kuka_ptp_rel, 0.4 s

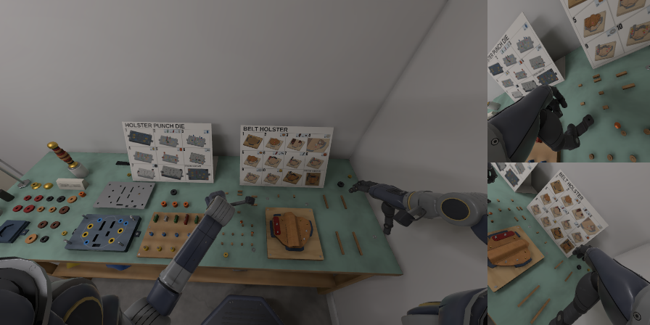R joints 97 87 -107 106 90 -38 -14, 408 -379 232, 0 0 -100, 94 34 0, 96, tips 15 -28 114, 22 121 114, 4 122 116, -12 122 112, -28 115 94. L joints 13 6 -42 94 -25 -74 51, 462 109 84, 0 0 -100, -94 -35 0, 22, tips 17 -21 107, 17 -73 107, 7 -43 74, -10 -40 66, -21 -39 60. Torso joints 728. Base. Head 3 48. Camera 111 2 768, 67 4 -74, 5 -100 0

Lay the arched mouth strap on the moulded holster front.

R: PTP_REL {A1 0.05, A2 0.01, A3 0.00, A4 0.05, A5 0.00, A6 0.01, A7 -0.01}
L: PTP_REL {A1 -1.48, A2 0.30, A3 -0.72, A4 -0.31, A5 -2.03, A6 -2.64, A7 5.70}
L: GRIP(21.6)
